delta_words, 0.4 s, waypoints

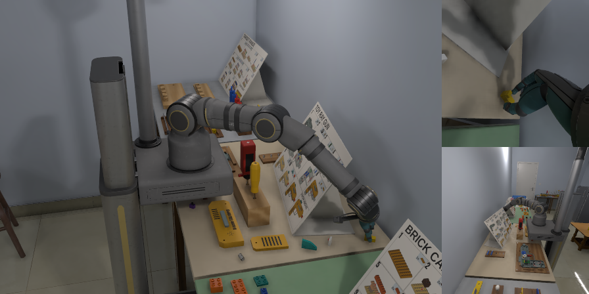R 435 880 1116, 26 96 -8, 31 0 95, 13, tips 13 21 104, 13 57 105, 5 37 63. Base. Camera 901, 0 46 89, 100 1 0

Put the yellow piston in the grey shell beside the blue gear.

R down 5 tipaway 0 close 6t500505500i500496500m500500500
